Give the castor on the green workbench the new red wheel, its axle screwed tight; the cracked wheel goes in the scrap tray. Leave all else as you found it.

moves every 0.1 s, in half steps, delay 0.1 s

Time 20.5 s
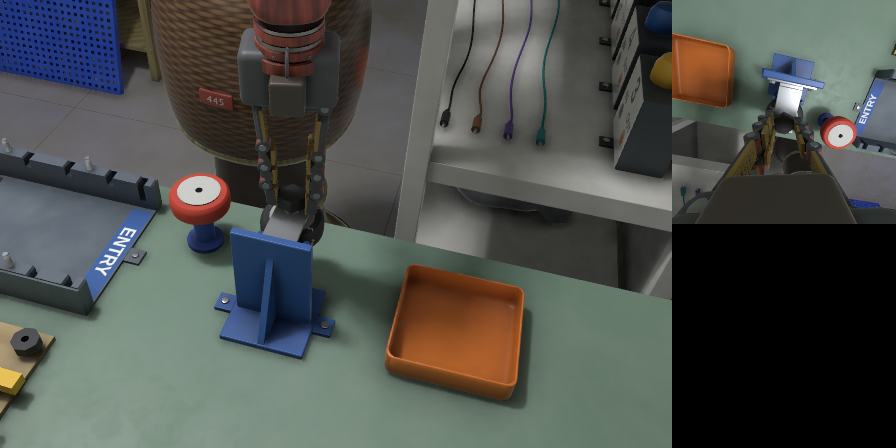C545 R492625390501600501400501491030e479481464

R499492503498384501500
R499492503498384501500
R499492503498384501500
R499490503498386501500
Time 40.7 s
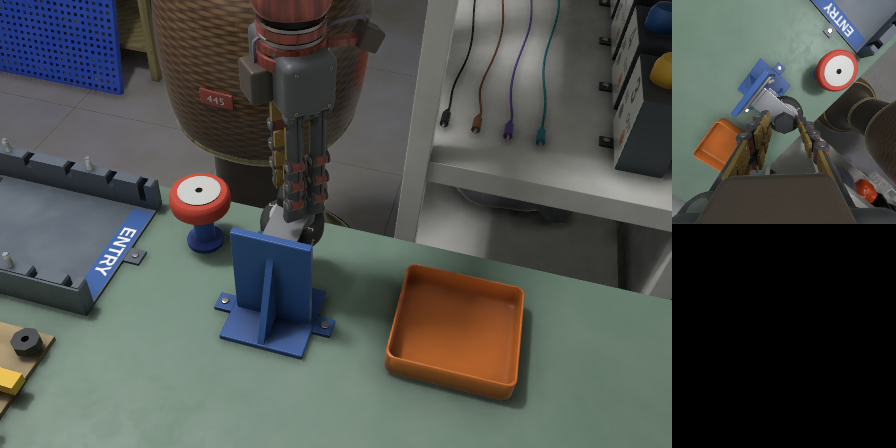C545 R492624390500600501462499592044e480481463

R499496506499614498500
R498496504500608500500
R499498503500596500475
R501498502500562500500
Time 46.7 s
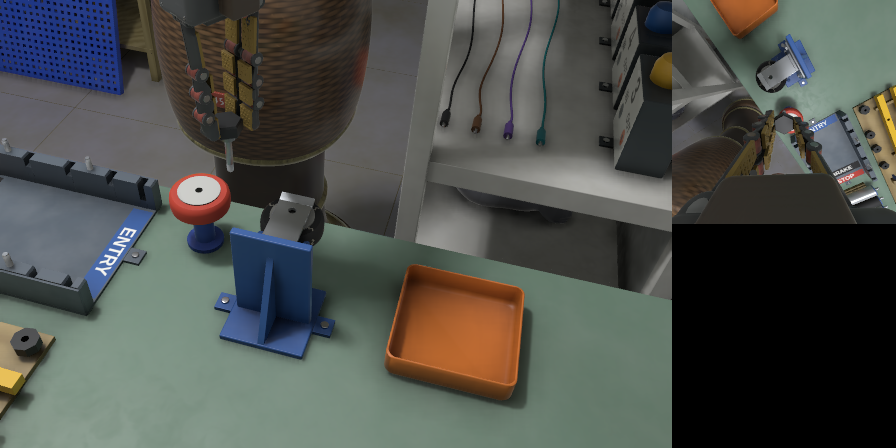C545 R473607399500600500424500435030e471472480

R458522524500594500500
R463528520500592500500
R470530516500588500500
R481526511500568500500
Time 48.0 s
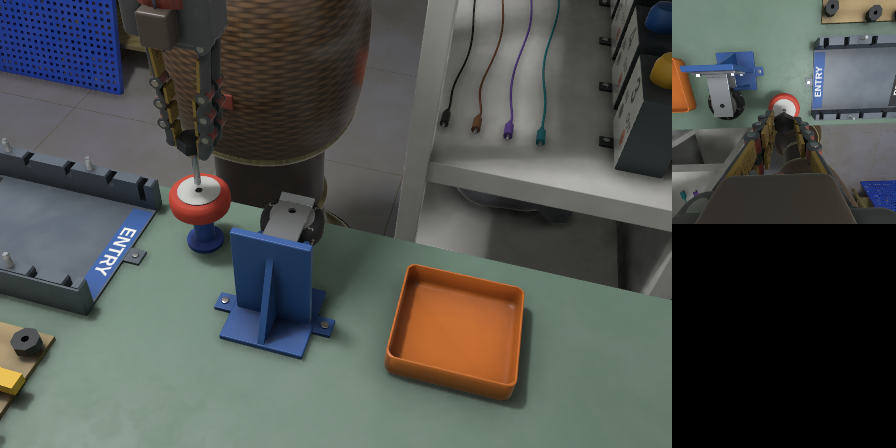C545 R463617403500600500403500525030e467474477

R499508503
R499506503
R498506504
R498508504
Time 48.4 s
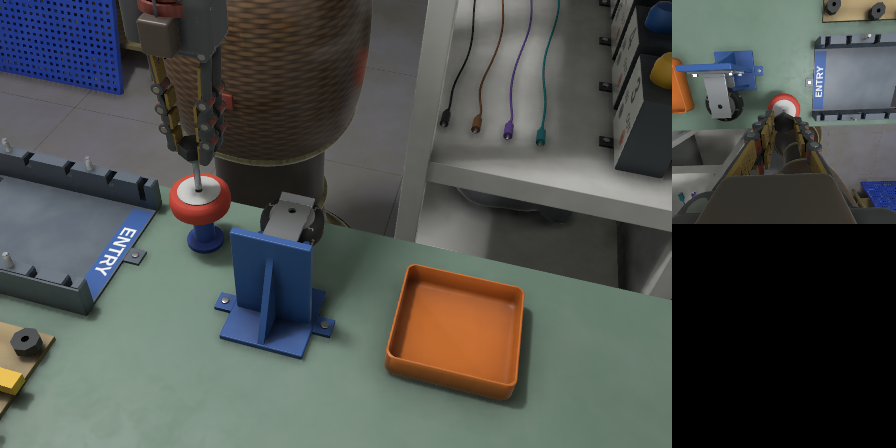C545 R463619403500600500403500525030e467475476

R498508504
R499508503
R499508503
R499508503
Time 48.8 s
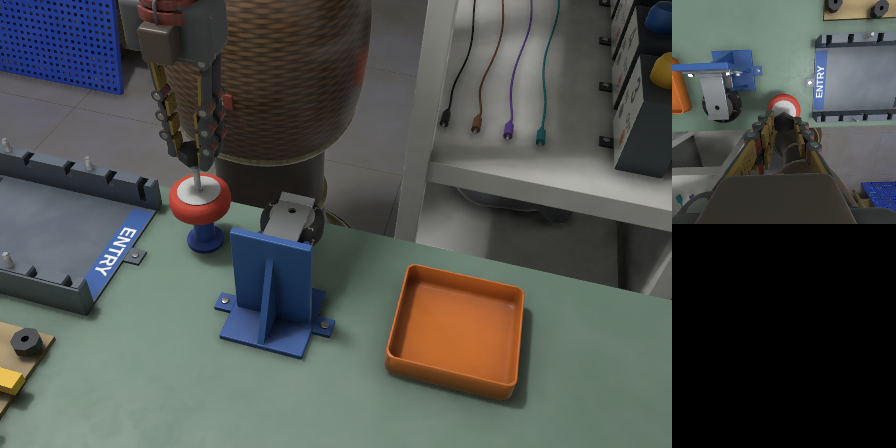C545 R463622403500600500403500525030e467476474

R499506503
R499504503
R499504503500500500513
hold
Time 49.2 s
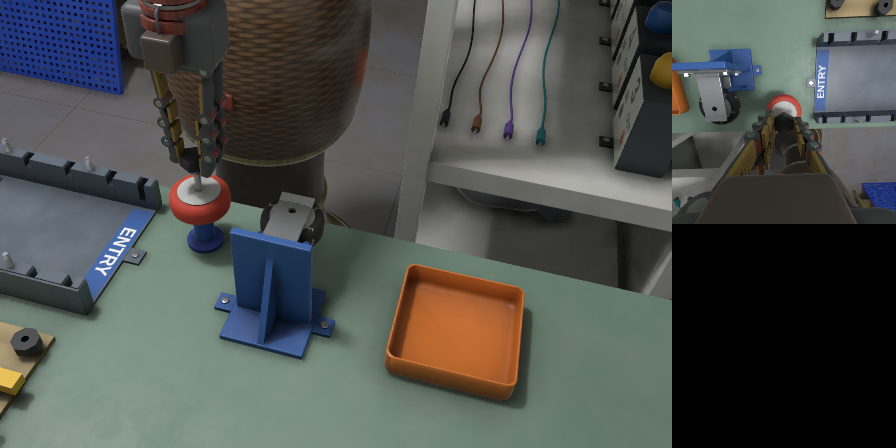C545 R463624403500600500403500525030e467477474

hold
hold
R498498504
hold
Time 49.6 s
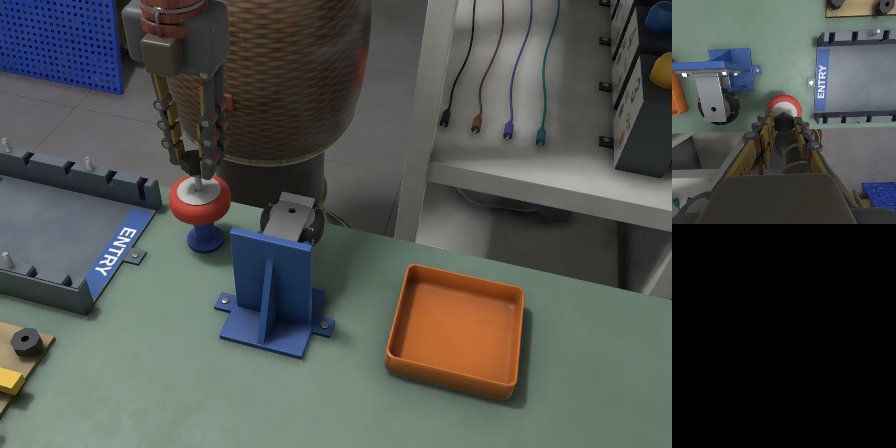C545 R463624403500600500403500525037e467477473

hold
hold
hold
hold
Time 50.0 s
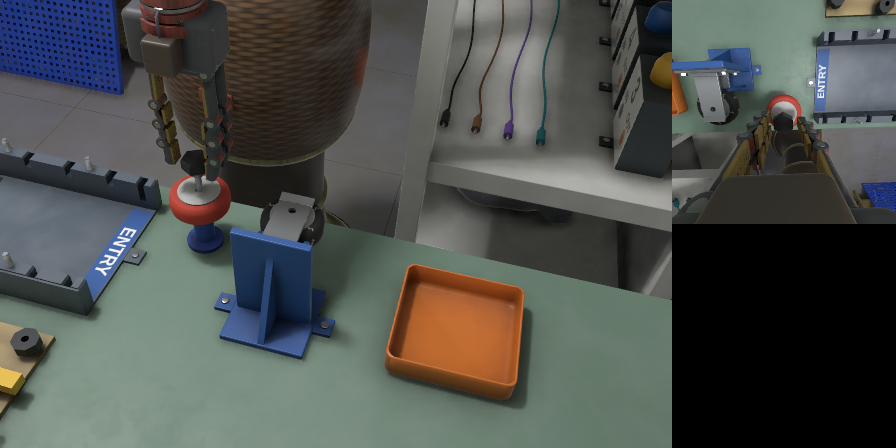C545 R463624404500600500403500525043e467477473

hold
hold
hold
R498484501
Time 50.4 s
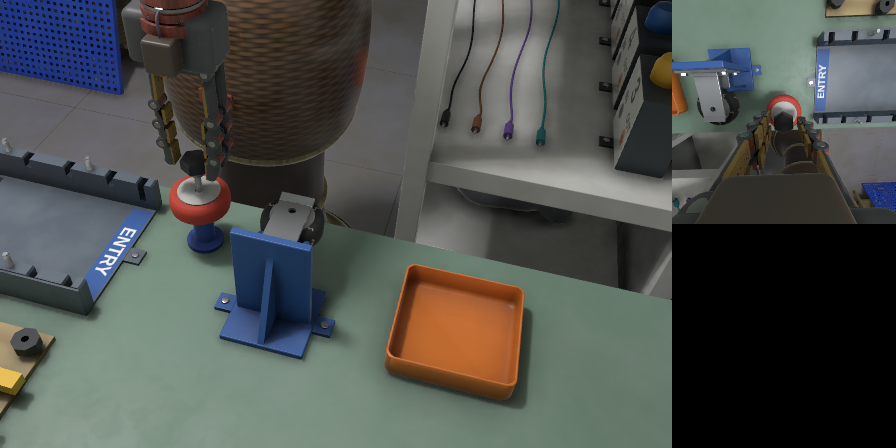C545 R463624404500600500403500525043e467477473

R501470502
R508462502496500501500
R519462504491500504540
R536472503483498518540
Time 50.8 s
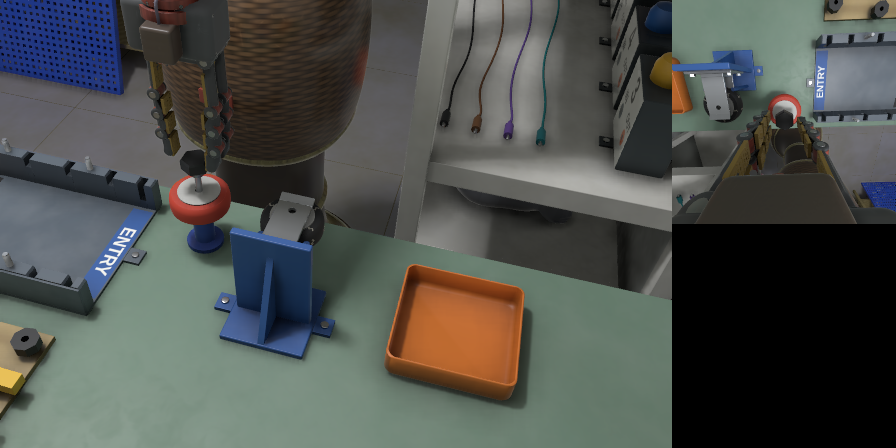C545 R464620403500600499403500525043e467475476

R552484501478494532540
R563496501472494533540
R565498500466494528540
R562504502459494518540
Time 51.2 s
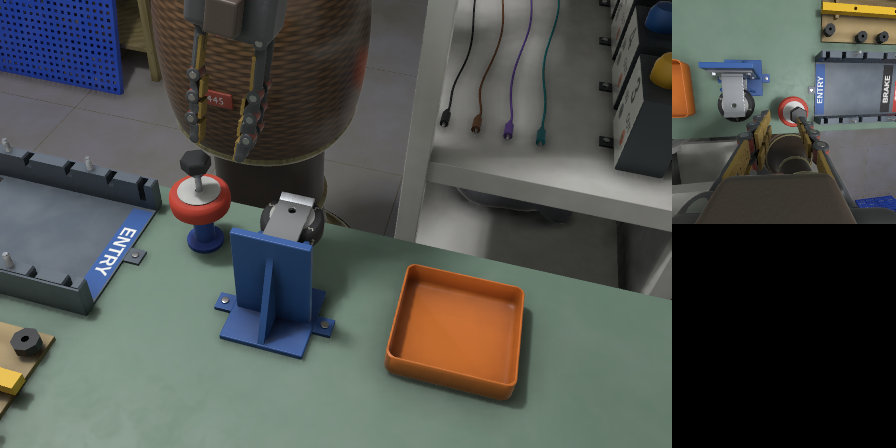C545 R475617403479596481404484524047e478473487

R559510501454494507538
R557518502454494497500
R554526502456494491500
R547532495466496485500
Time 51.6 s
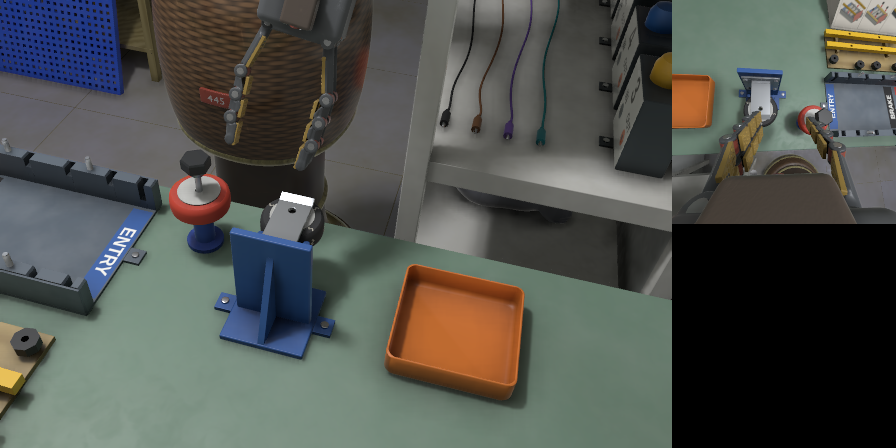C545 R486619403475586455404485525076e480479496

R534534489475500481500
R517528486483500485500e497546507
R504520488487500495500
R497508492
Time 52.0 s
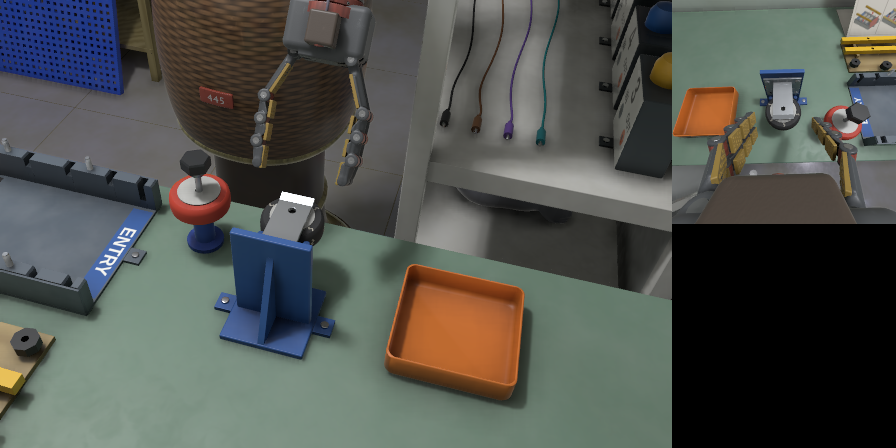C545 R494626400483577438403499525089e479492503

R497500499496500501500
hold
hold
hold
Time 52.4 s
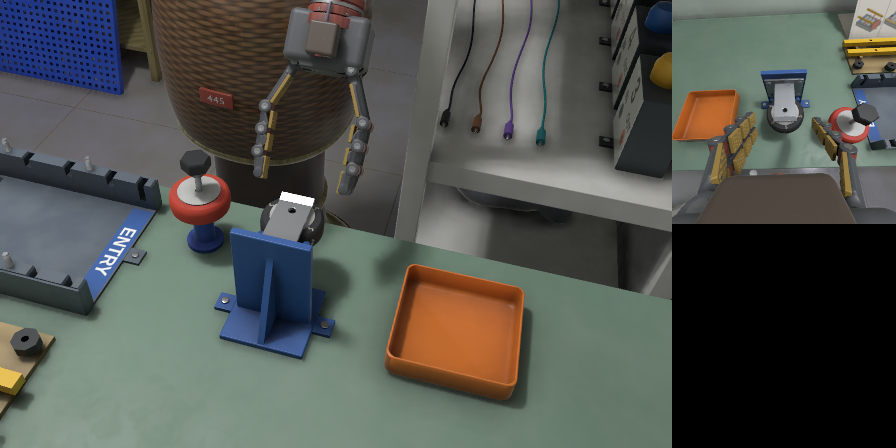C545 R494628399483574435403500525089e479495504

hold
hold
R497496502
hold
hold
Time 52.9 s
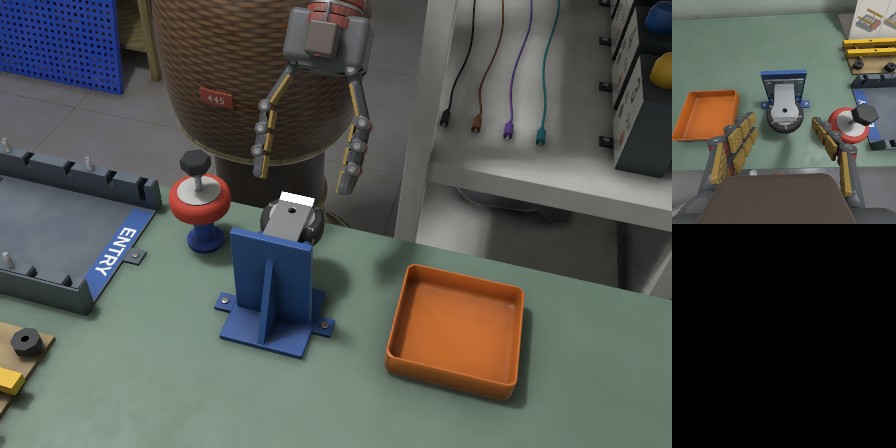C545 R494628399483574435403500525089e479495504

hold
R494508492500500500497
R492518481
R489530473e512524461
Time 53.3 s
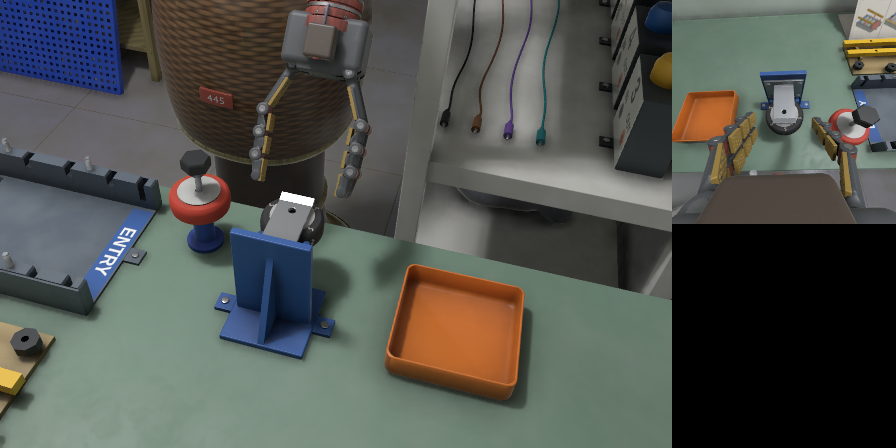C545 R493630397483575436403500525089e479497501

R492534470e515522454
R489532473e515518454
R492522481e509514463
R496508491
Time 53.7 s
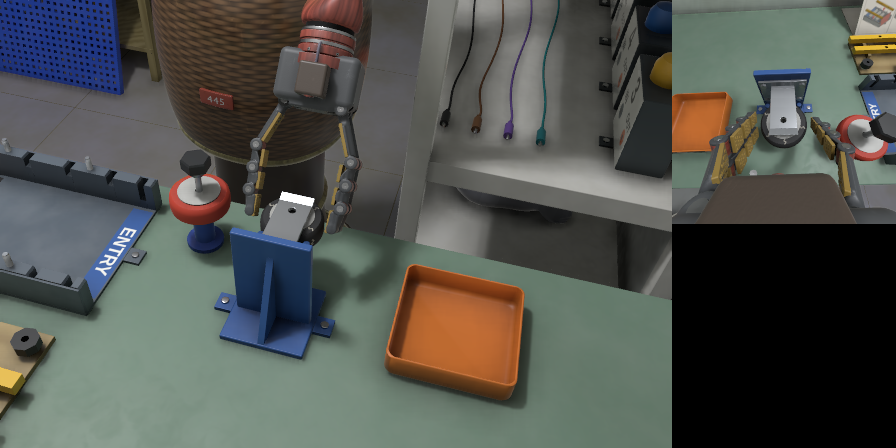C545 R492637391483575436403500525086e482500493

hold
hold
R498496504500500500474
hold
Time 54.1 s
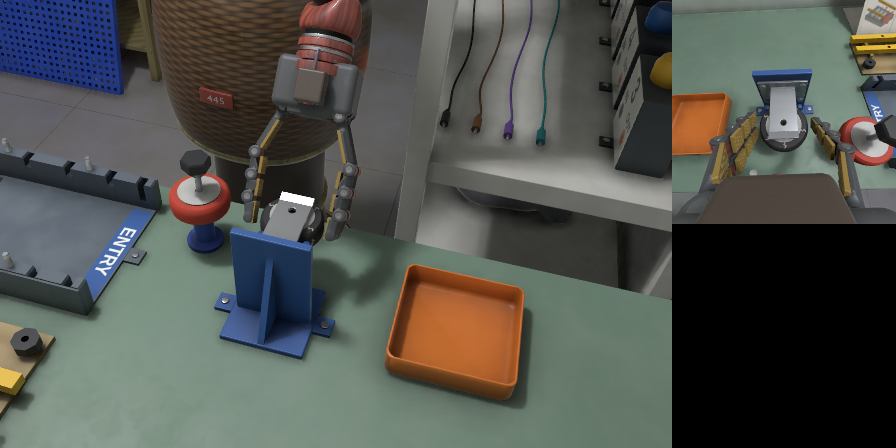C545 R492637390483575435403500525086e482501492

R498498501
hold
hold
hold
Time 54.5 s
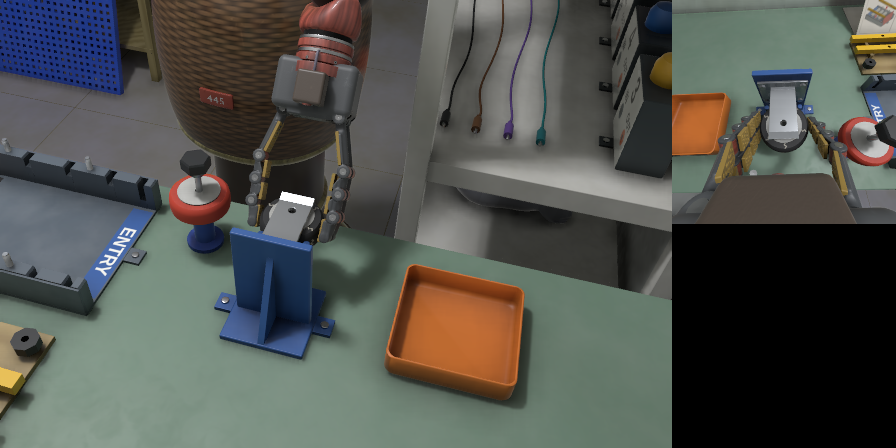C545 R491637390483575436403500525074e482501492

hold
hold
hold
hold
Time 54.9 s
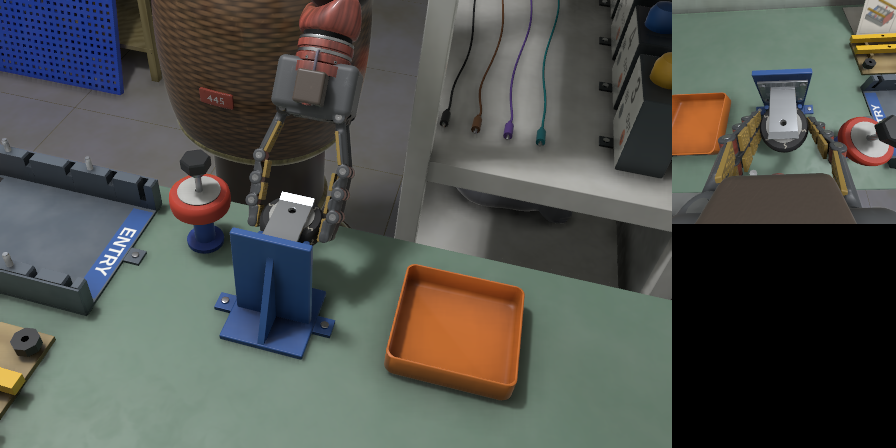C545 R491637390483575436403500525073e482501492

R502496518
R506496534
R514496556
R519496571
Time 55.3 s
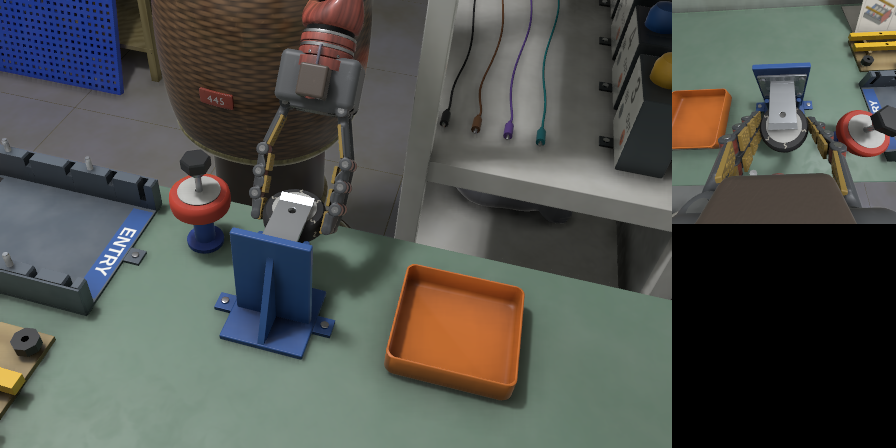C545 R492637395483575436403500525073e482501494

R522492575
R523484562502498499500
R527468525506494501500
R533452488510490500500
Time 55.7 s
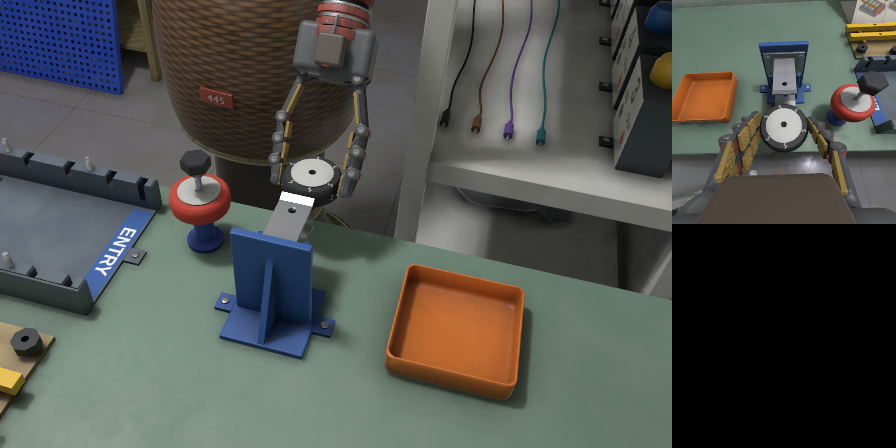C545 R497635408484575435403500524073e481498503

R545442453513484501500
R557440430516480502500
R567452421516476502500
R573472419514474500500
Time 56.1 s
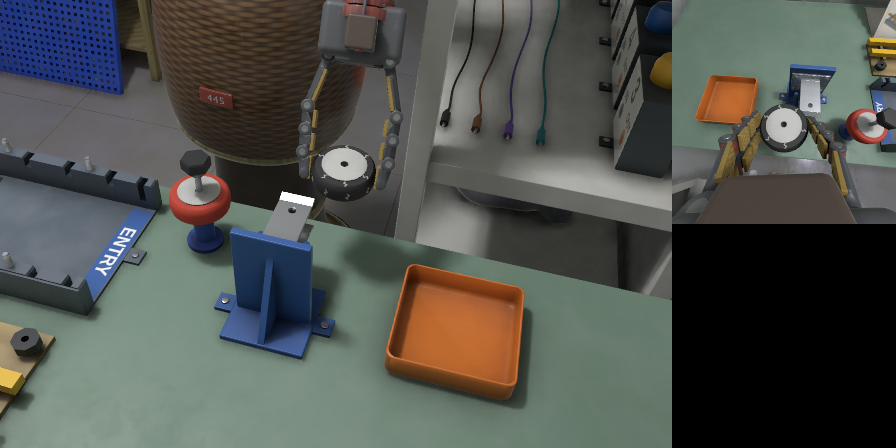C545 R508624397490581442401497512073e484487496

R577494421513474498500e539502418
R581510424511474498500e537524419
R580526429511474498500
R576540434509476496500e545542409
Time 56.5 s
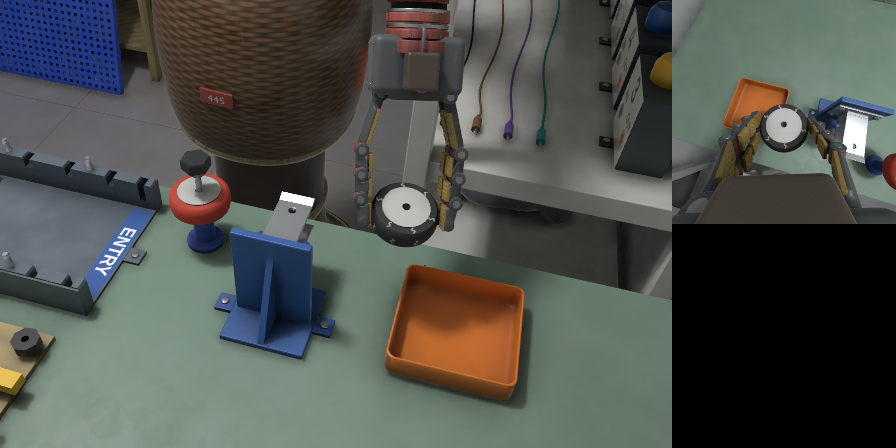C545 R524626381500587450400497493073e492485478

R569554441508478497500
R559556451505480497500
R538542470503484498500e528538438
R517532489503488498500e514532459
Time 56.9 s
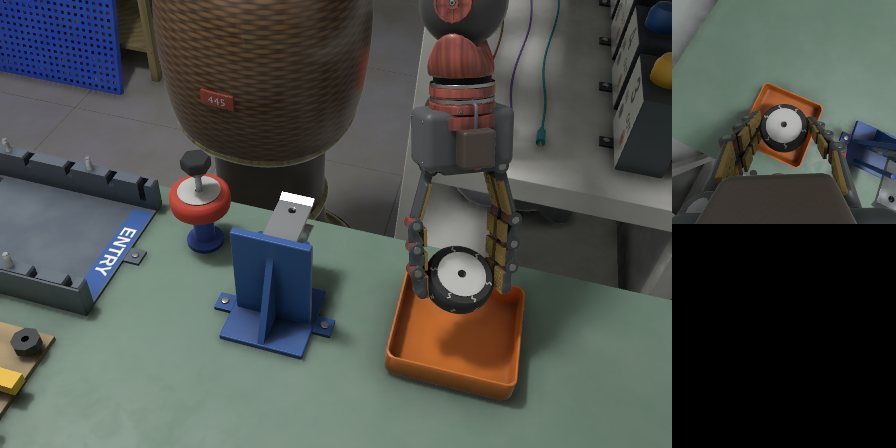C545 R538638369509590457402499479073e501493460

R503512501e505520479
R498500504
hold
hold
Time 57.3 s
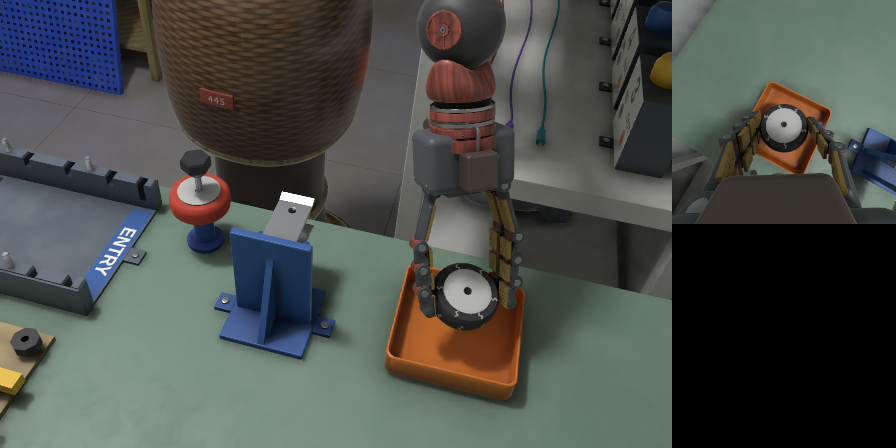C545 R539641368511590458403500475073e503497456

hold
hold
hold
R499494506
hold
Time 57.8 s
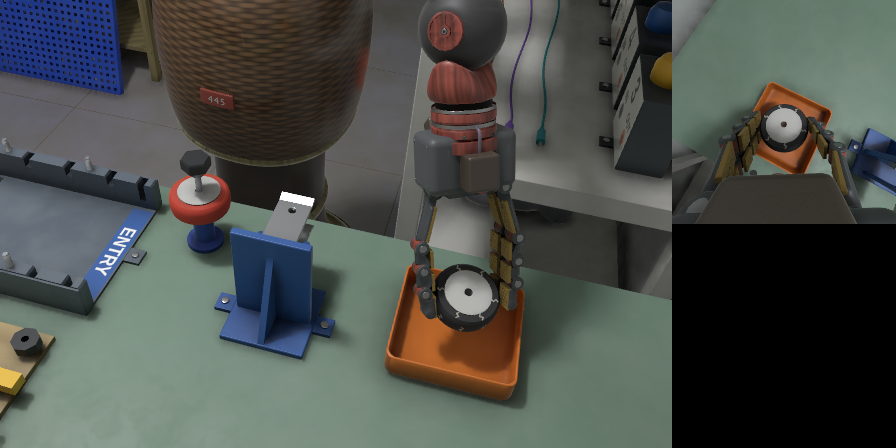C545 R539641368511590458403500475073e503497456

hold
hold
R499506503
R498516504
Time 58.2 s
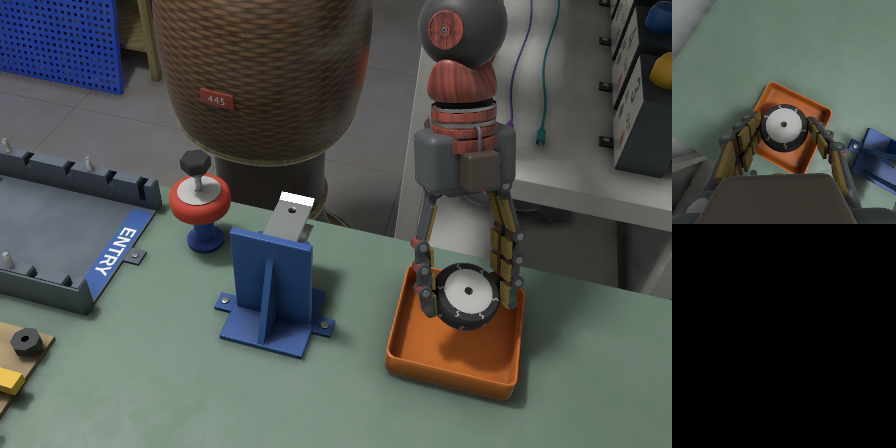C545 R539641368511590458403500475073e503497456

R499530506
R499538506
R499536506
R498526504
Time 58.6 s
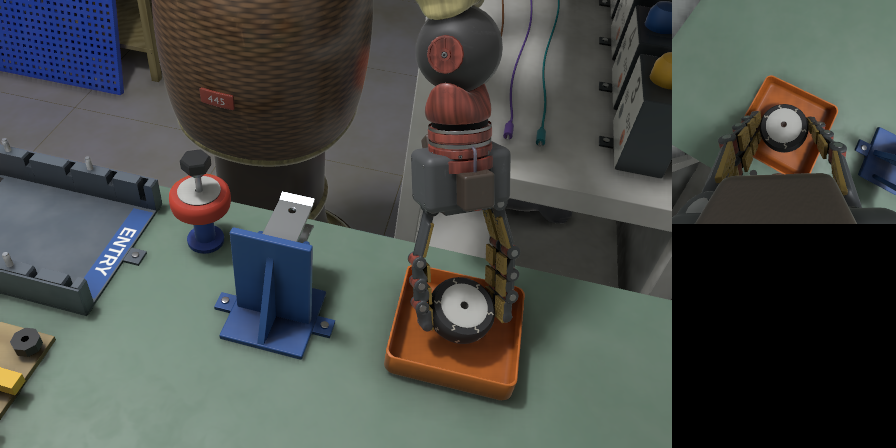C545 R539649368511590459403500475073e503502455

R498514504
R498508504497500499511
R499504503
hold
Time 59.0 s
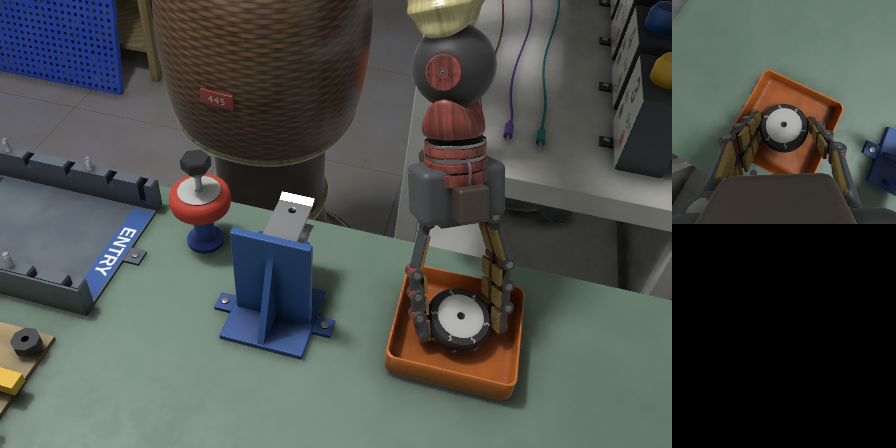C545 R539653368511590458403500475073e503506455

hold
hold
R498496504
hold
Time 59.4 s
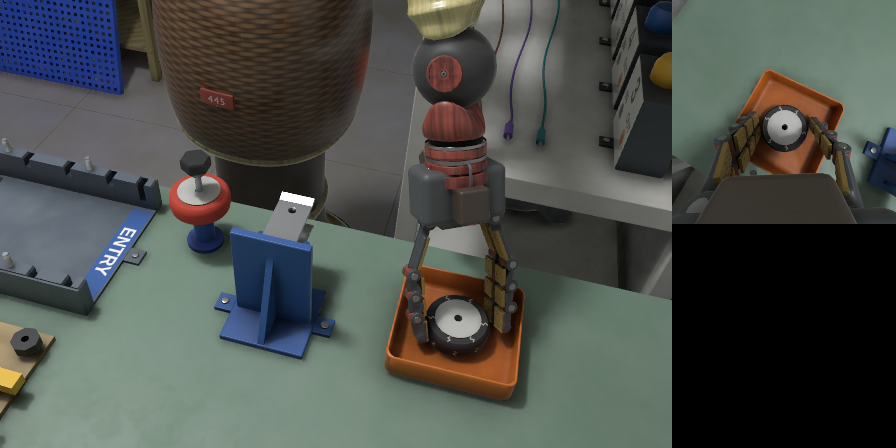C545 R539653368511590458403500475084e503507455

hold
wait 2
R499484503
R499466503
R496442505
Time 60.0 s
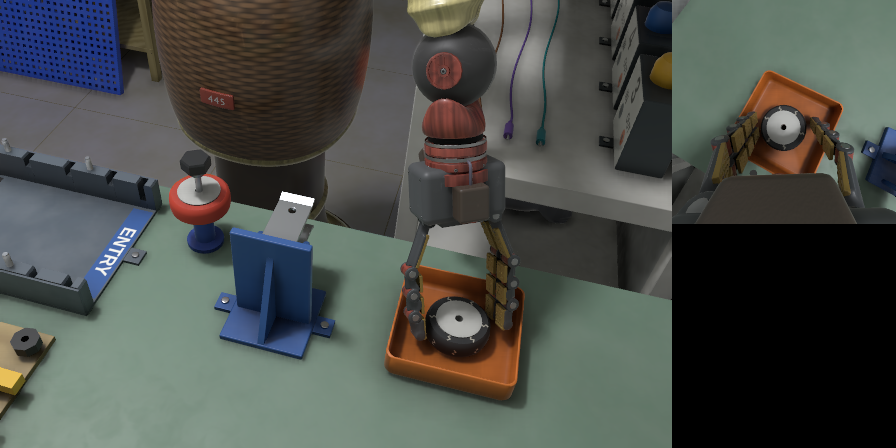C545 R539650368511590457403500475084e503505456

R490426507502500499460
R468424514506504498500
R445434525512510499500
R424446537514514500500
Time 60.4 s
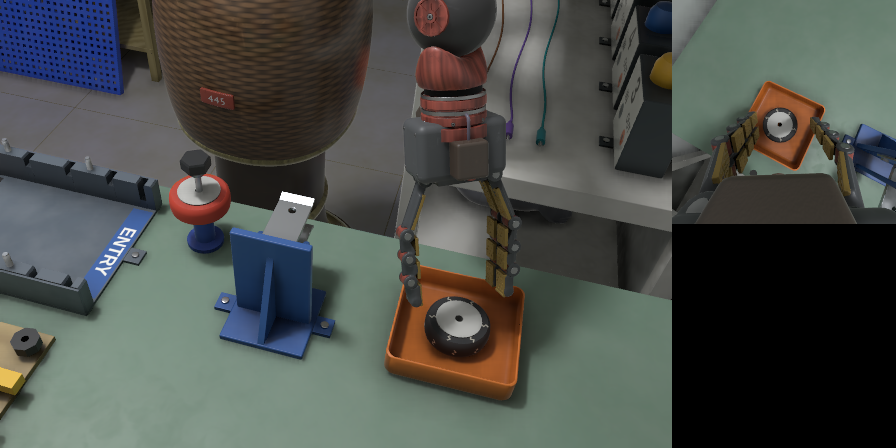C545 R535637370511591460403502477084e501494457

R413450542516516499500
R408454545518516498500
R407456544519516499500
R407458544517516500500
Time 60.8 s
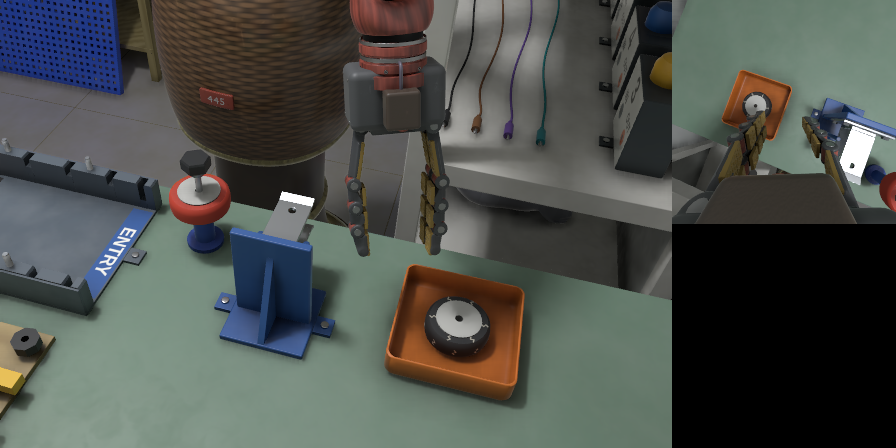C545 R517627378509595469401505488055e491482462

R405460545517518500500
R404462543517518500500
R402464544518518502500
R400468546517518503500
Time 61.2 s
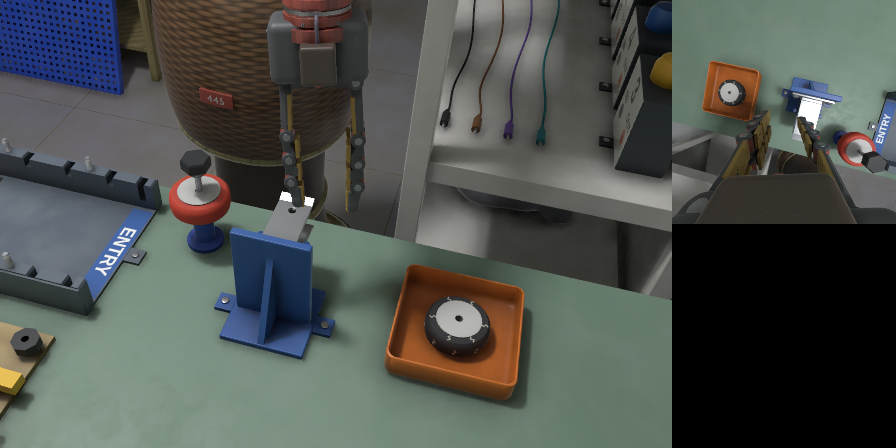C545 R498620387506598479400507501044e481475470

R402470547517518503500
R402472547517516503500
R402474547517516503500
R407482544518518505500
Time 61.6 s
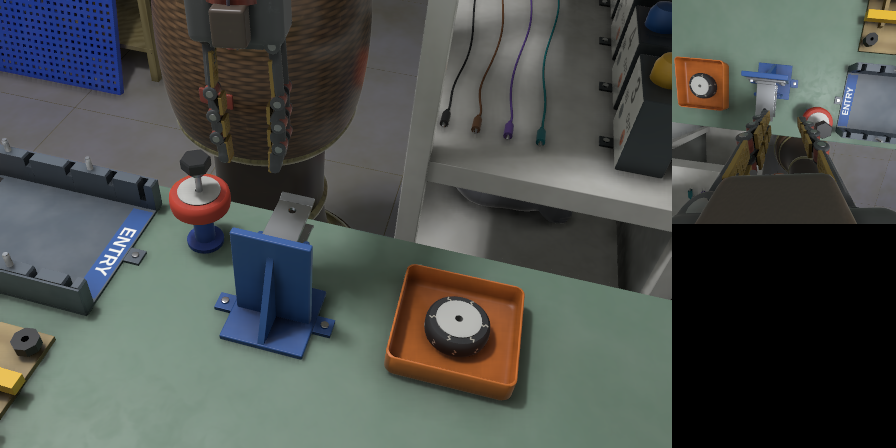C545 R476613398503600491401505515044e471470477

R418490539515516504500
R443504526512512504500
R468514517508508504500
R488512508505506504500
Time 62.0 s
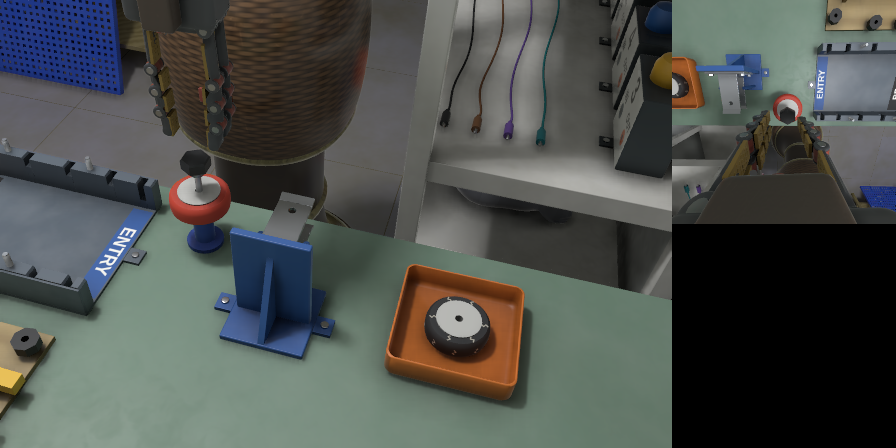C545 R464614403501600499403501524044e467470477

hold
hold
hold
R498506504
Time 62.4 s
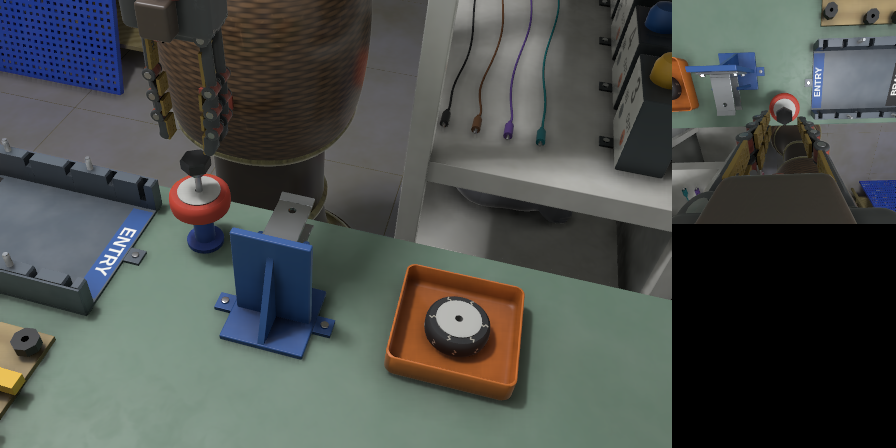C545 R463615403500600500403500525044e467470476

R498520504
R499532506
R499536506
R499532506
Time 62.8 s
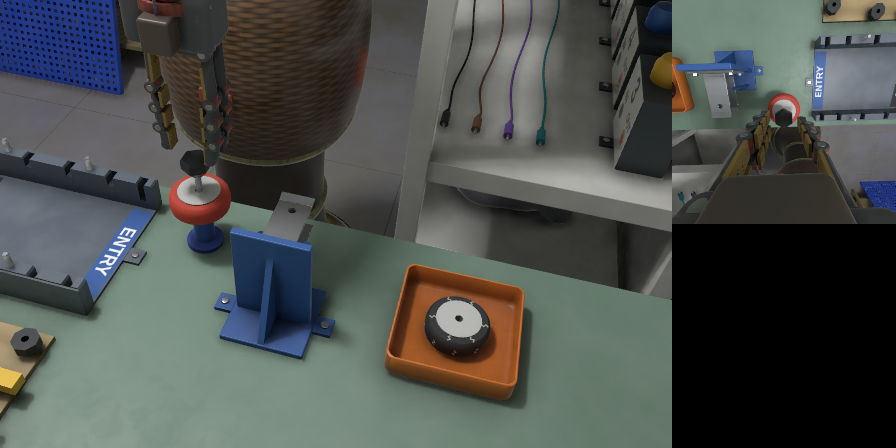C545 R463620403500600500403500525044e467472474

R498522504
R498508501
R499500503
hold
